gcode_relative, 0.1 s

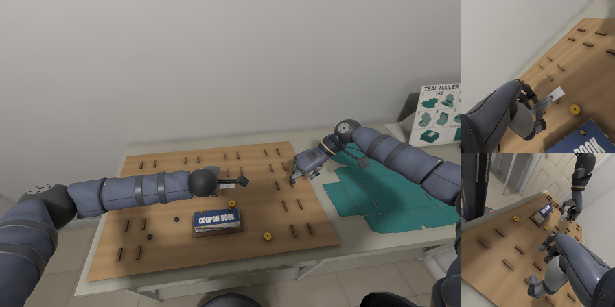R 479 -320 985, 0 0 -100, -17 99 0, 37, tips 15 11 113, 15 83 114, 6 43 74, -10 40 66, -21 39 59. L 498 -5 970, 0 0 -100, -99 11 0, 6, tips 18 -31 107, 18 -61 108, 6 -44 65, -10 -42 57, -22 -41 52. Base. Camera 129 -11 1550, 67 -9 -73, -13 -99 0

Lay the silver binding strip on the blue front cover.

T1 G91 G1 X0.0 Y0.0 Z0.0 A0.0 B0.0 C0.0 S37.3
T2 G91 G1 X-5.2 Y-0.1 Z-1.6 A-0.2 B0.0 C1.4 S0.0
